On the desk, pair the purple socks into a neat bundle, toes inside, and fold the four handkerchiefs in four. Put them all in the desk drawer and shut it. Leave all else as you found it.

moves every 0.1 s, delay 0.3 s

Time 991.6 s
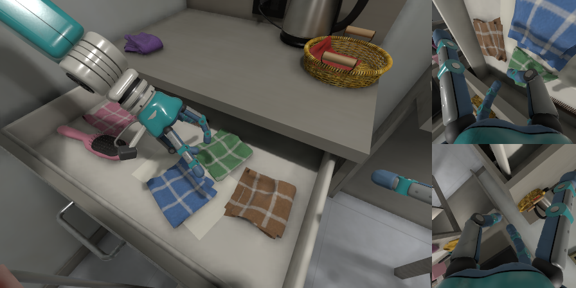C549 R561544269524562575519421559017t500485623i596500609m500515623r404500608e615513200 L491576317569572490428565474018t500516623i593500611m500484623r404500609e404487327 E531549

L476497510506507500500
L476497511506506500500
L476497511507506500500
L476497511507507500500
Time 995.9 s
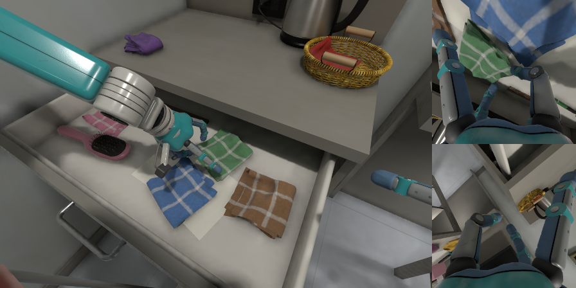C549 R561545269524562575519421559017t500485623i596500609m500515623r404500608e615513199 L488593330541586532432552447034t500523623i594500611m500476623r404500609e406508318 E531549

L500501499
L500502499
L500502499
L501501499
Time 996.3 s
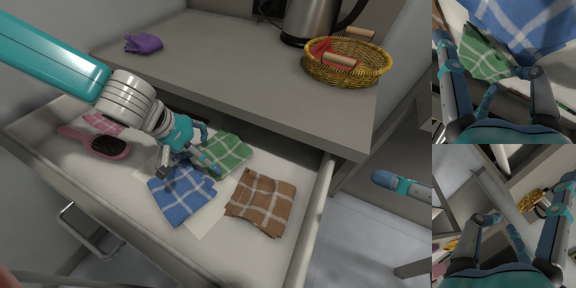C549 R561545269524562575519421559017t500485623i596500609m500515623r404500608e615513200 L489593330541586532432552447034t500523623i594500611m500476623r404500609e406508318 E531549

L501501499
L500502499
L500502499
L500501499
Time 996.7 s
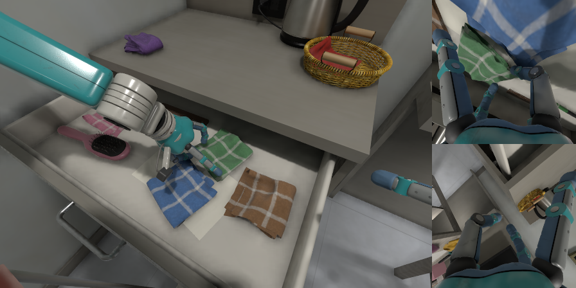C549 R561545269524562575519421559017t500485623i596500609m500515623r404500608e615513200 L489595330541586532432552447034t500523623i594500611m500476623r404500609e406509318 E531549

L500501500
L500502500
L500502500
hold
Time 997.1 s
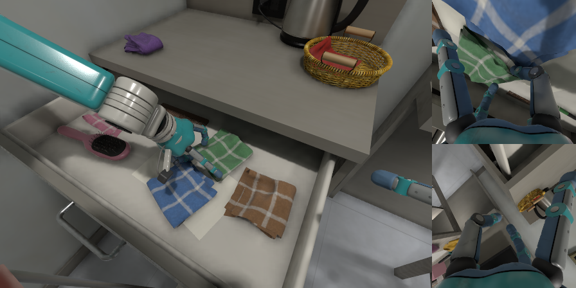C549 R561545269524562575519421559017t500485623i596500609m500515623r404500608e615513199 L489596330541586532432552447034t500523623i594500611m500476623r404500609e407510317 E531549

L501499500
L502499501
hold
L501499501
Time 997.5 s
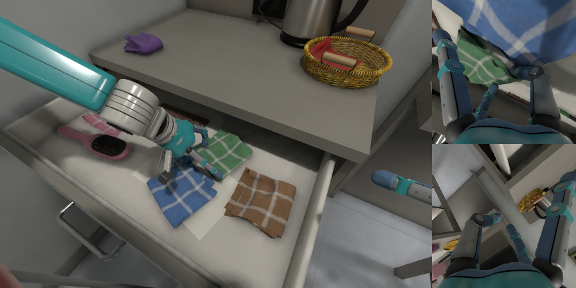C549 R561545269524562575519421559017t500485623i596500609m500515623r404500608e615513200 L489597330541586532432552447033t500523623i594500611m500476623r404500609e407511317 E531549

Lt500501500
Lt500501501
hold
Lt500502501
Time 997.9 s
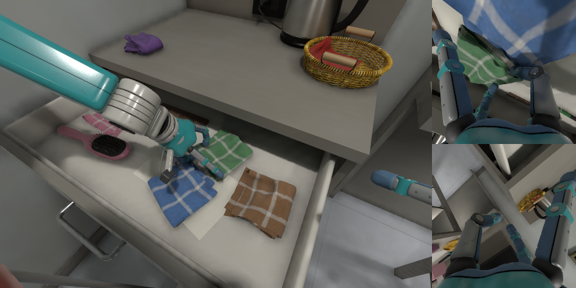C549 R561545269524562575519421559017t500485623i596500609m500515623r404500608e615513200 L490597330541586532432551447033t500523623i594500611m500476623r404500609e408511317 E531549

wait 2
L501499501
L501499502
L501499502
L502498501
L502497501
L502496501
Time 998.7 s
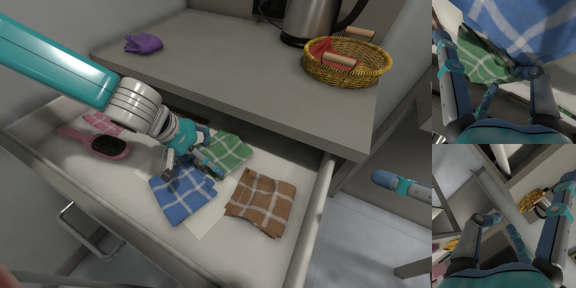C549 R561545269524562575519421559017t500485623i596500609m500515623r404500608e615513200 L490597331541586532432551447034t500524623i594500611m500476623r404500609e408511317 E531549

L501496501t500499500
L501496501
L502496501
L502496501
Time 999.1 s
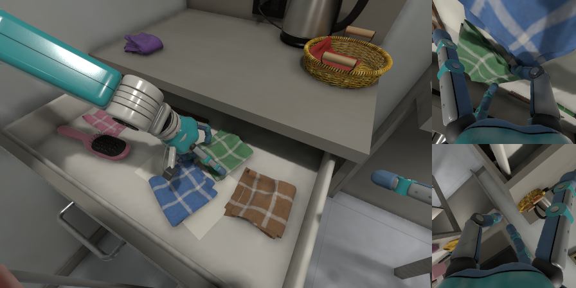C549 R561545269524562575519421559017t500485623i596500609m500515623r404500608e615513199 L491596332541586532432551447035t500525624i594500611m500476623r404500609e409510318 E531549

L501495501
L501495501
L501496501
L501496501
